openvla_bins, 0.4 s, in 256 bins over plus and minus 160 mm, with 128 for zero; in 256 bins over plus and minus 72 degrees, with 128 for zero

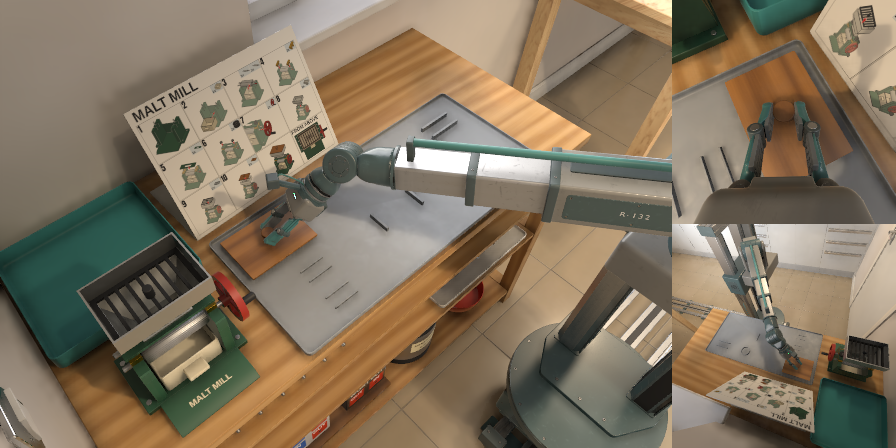R -136 17 1160, -67 59 45, -28 -76 58, 26. Base. Camera 970, -1 -61 -79

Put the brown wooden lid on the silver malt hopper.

124 101 83 128 128 128 1 128 128 128
